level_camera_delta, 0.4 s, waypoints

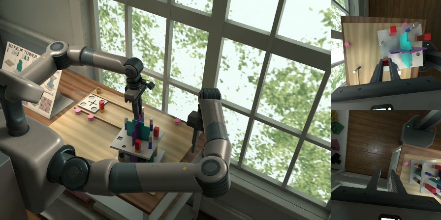R 188 1094 1059, -4 100 -9, -87 1 50, 36. L -70 1140 1318, 9 100 -3, -37 0 -93, 19. Base. Camera 1372, 3 64 77, 100 -5 0

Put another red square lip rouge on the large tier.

L498509500500500500493 B500500500
